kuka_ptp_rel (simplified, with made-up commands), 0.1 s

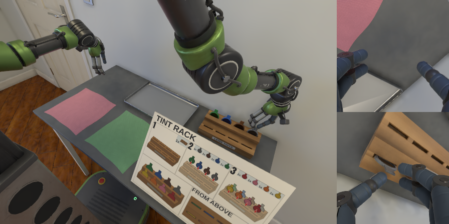R joints 43 28 48 -9 -50 -158, 480 -601 117, -9 21 -97, -48 85 23, 16, tips 0 -17 145, 12 16 146, -12 16 146. L joints -10 -13 103 -31 -50 -132, 474 196 168, 17 0 -99, 89 42 16, 69, tips 0 44 146, 12 -43 147, -12 -43 147. Torso joints 845. Base. Camera -113 -402 661, 65 23 -72, 40 -91 7

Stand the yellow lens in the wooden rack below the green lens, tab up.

R: PTP_REL {A1 -0.05, A2 -1.64, A3 3.57, A4 -2.70, A5 -3.09, A6 6.24}
R: GRIP(16.0)
L: GRIP(69.7)
